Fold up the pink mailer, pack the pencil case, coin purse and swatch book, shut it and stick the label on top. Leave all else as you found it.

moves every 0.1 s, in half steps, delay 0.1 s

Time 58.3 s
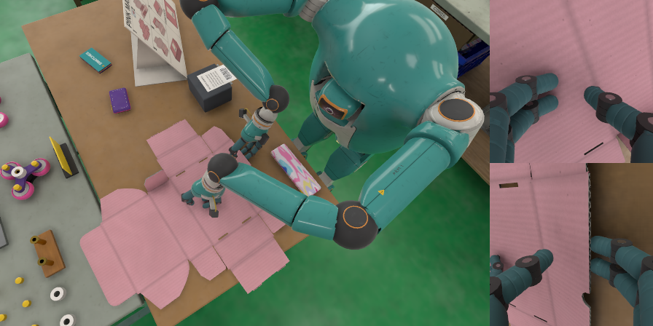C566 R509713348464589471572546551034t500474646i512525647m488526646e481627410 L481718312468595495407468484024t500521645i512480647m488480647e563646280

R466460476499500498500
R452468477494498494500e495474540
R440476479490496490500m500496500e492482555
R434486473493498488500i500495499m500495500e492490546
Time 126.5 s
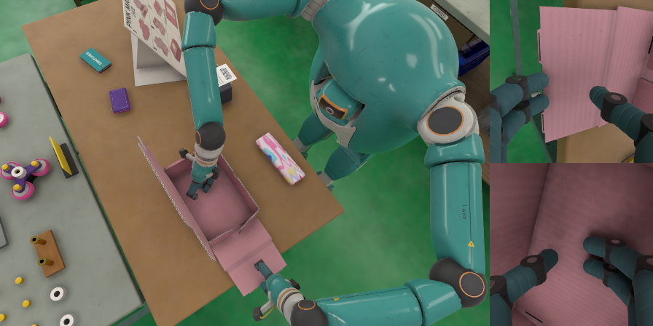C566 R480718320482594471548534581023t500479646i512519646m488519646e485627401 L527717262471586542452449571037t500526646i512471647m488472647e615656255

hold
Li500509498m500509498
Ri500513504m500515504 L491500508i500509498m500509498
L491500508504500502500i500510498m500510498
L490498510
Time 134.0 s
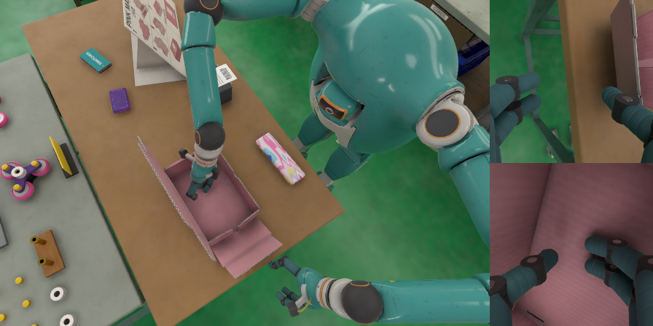C566 R480718320482594471548535580024t500479646i512520647m488520647e485627401 L534703260447582521465457583057t500538646i512463647m488463647e638640255

L464510550
L465502548500498500500
L465492548
L466482545
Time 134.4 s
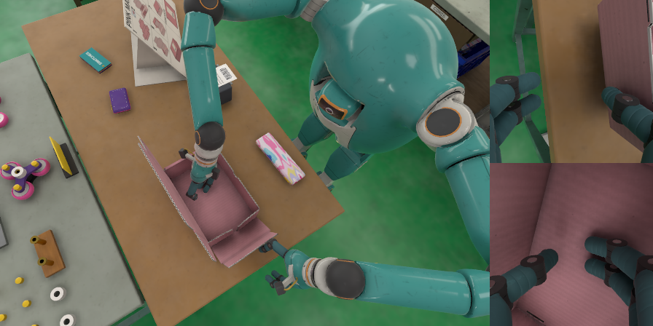C566 R480718320482594471548535581024t500479646i512520646m488520647e485627401 L527703272447583521464457583057t500538646i512463647m488463647e632643254

L465480543503500501500
L464482546
L462484547503502501500
L462488547503502501500
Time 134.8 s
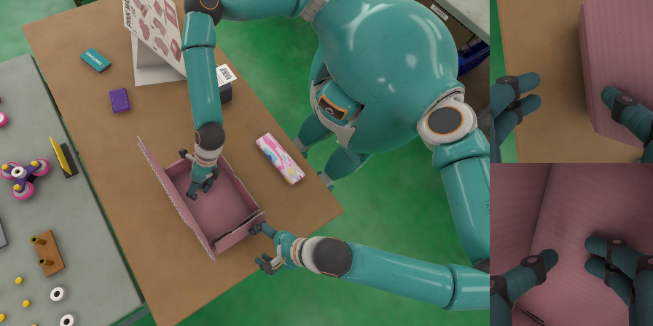C566 R480718320482594471548535581024t500479646i512520647m488520647e485627401 L521699281447582522465455582056t500537646i512463647m488463647e624645253

L462492547t500501499
L461496550501500502500e457508501
Ri500510504 L463506549t500502500e456512504
L466518545499500498500t500498501i500504500m500504500e453518506
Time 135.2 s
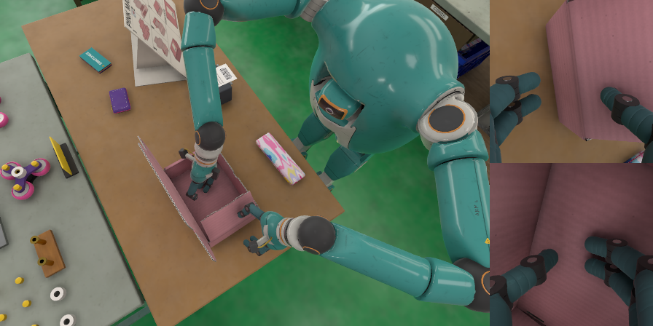C566 R480718320482594471548535580024t500479646i512520647m488520647e485627401 L513698292446581523466454582056t500536645i512463647m488463647e615647254

L471530537493496495500t500493499i500506499m500506499e449518508
Ri500510503 L479540528485492490500t500481496i500515497m500515497
L488532519479490484500t500472491i500522494m500522494
L494524510475488480500t500500502i500502501m500501501
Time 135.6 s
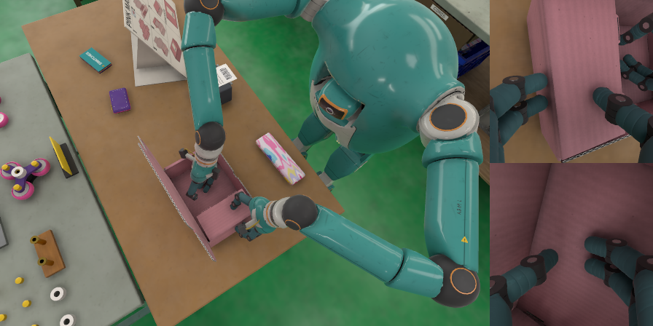C566 R480718320482594471548535580024t500479646i512520647m488520647e485627401 L509703298451586512459465584030t500521642i512474645m488474644e604650256

L495520512473488481500t500505502i500500501m500500501
L496520514472488479500
L498520508472486479500m500501500
L498520505472486479500t500499500
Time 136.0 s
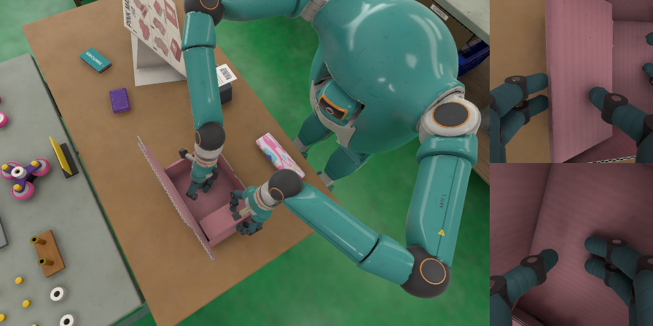C566 R480718320482594471548535580024t500479646i512520647m488520647e485627401 L510707299464593489447489584037t500526644i512471646m488471646e590649260

L498522504474488483500t500496500i500505500m500504500
L498526501478490485500m500505500
L500530500483492487500t500496499i500507499m500507499
L501528497490494490500t500495499i500508498m500508498
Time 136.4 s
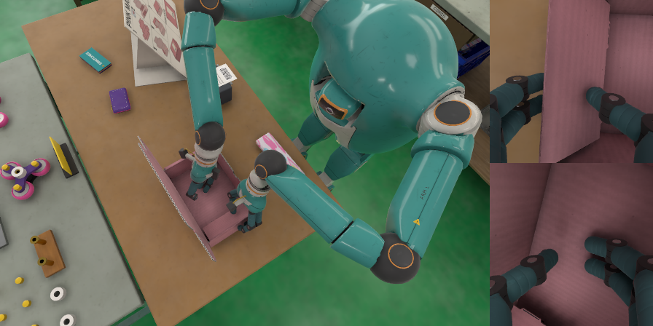C566 R480718320482594471548535580024t500479646i512520647m488520647e485627401 L510711299475593471441509580031t500522644i512473646m488473646e580650266

L502524492498500497500t500495499i500509498m500509498
L506520487508504502500t500495499i500509498
L509518483513504506500t500495500i500509499m500508499
Rm500518503 L510516481513506506500t500494499m500507499
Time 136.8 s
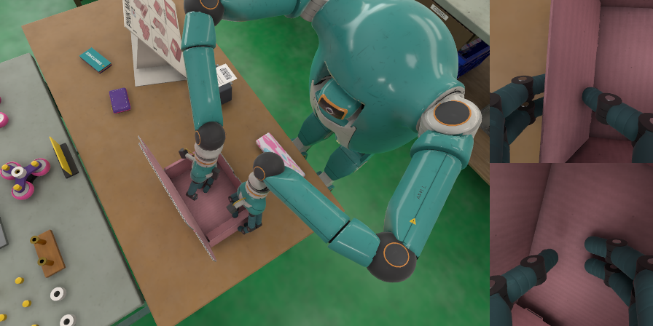C566 R480718320482594470548535580024t500479646i512520647m488520647e485627401 L511714298474593474442506581022t500519643i512480645m488479645e583652264

L508516482516508507500t500491498i500506499m500506499
Ri500510503 L505514485519508510500t500488496i500506499m500505499
L505512488517506509500t500487496m500505499
Rm500519504 L504512491509504504500t500487495i500506498m500505499
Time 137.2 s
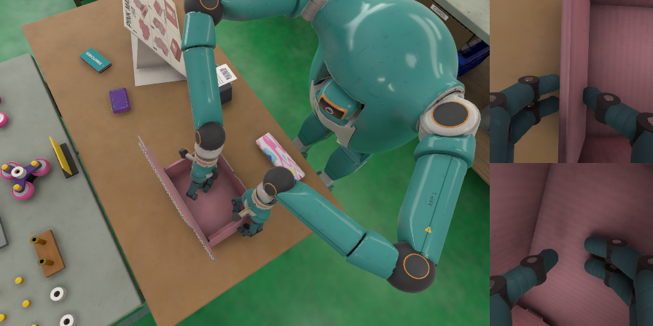C566 R480718320482594471548535580024t500479646i512520646m488520646e485627401 L512714297465593487446492584017t500518644i512484645m488484644e592653260

L502516492498498497500t500485495m500506499
L502522495488494491500t500485494i500507498m500506499
Ri500510504 L502522495487494489500t500485494i500507499m500507499
L502522495490496490500t500486495i500509498m500509498
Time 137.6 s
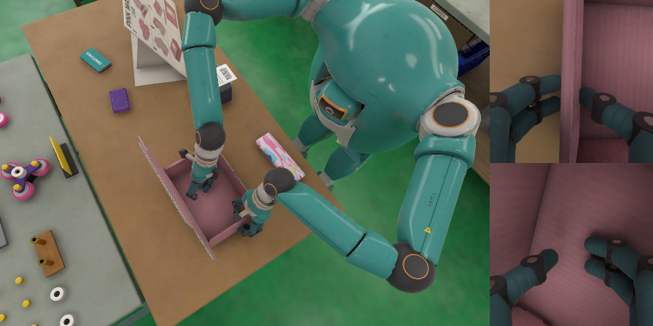C566 R480718320482594471548535580024t500479646i512520646m488520646e485627401 L512716297469593480444499583009t500512642i512485644m488485645e588653262

L503522494493496492500t500488495i500510497m500510497
Rm500519505 L502520495496496493500t500488495i500511496m500511496
L502518495503500498500t500488495i500512496m500512496
L503514494510504501500t500488495i500512496m500512496
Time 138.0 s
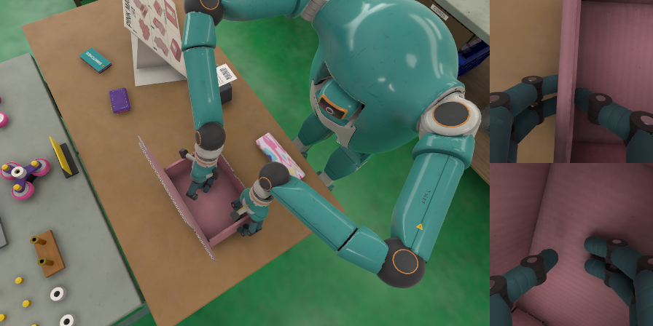C566 R480718320482594471548535580024t500479646i512520646m488520646e485627401 L512717297471593477443502582005t500509641i512487644m488487644e586653263

Ri500511504 L503512494508504502500t500488495i500513496m500513496
Rm500520505 L502514496504502500500t500486494i500513496
Lt500484493m500513495
Lt500483492i500514495m500514494
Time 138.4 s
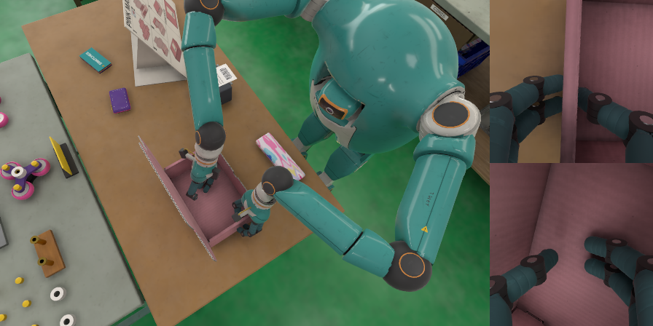C566 R480718320482594470548535580024t500479646i512520647m488520647e485627401 L512716296469593480444499583004t500509642i512487644m488487645e589653262

Lt500483491i500516494m500516494
hold
R499530503t500505500i500501502m500505503 Lt500482490i500517493m500517493
R501520502i500496501m500497501
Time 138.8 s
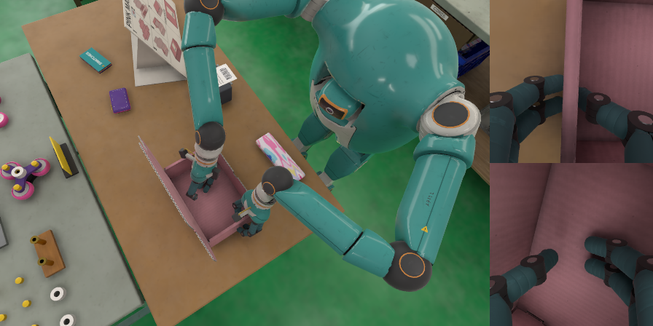C566 R480718320482594471548534581022t500480646i512519647m488519647e485627401 L512716296469593480444499583003t500508642i512488644m488488645e589654262

R500506500t500505500i500495500m500496500 L501514497t500480489i500517493m500518492
R500480491t500505500i500495500m500496500
R502454483t500505500i500495500m500495500 Lt500479488i500519492m500519491
R509428467502502499500t500505500i500495500m500495500
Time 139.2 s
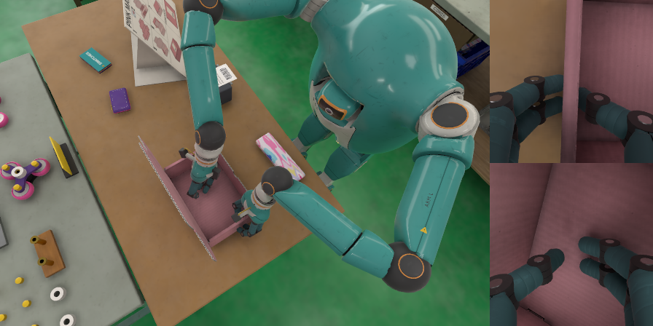C566 R481711318482594471548534581008t500487646i512512647m488513647e485624401 L512716296469593480444499583003t500508642i512488644m488488644e589653262

R515418453503500498500t500505500i500495500m500495500
R523422443502494496500t500505500i500495500m500495500e526470465
R527438443498488497500t500505500i500495500m500495500e524478466
R535462444494480497500t500504500i500495500m500495500
